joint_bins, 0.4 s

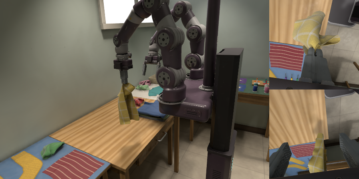R joints 8 0 22 118 30 48 -120, 350 -142 1182, 0 38 -93, -100 0 0, 93. L joints -9 1 11 119 0 49 98, 356 146 1212, 0 0 -100, -100 1 0, 2. Torso joints 857. Base. Camera -237 908 1485, 54 -78 -32, -83 -55 -7

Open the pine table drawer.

128 128 128 128 128 128 128 253 128 128 128 128 128 128 128 15 128 128 172 128
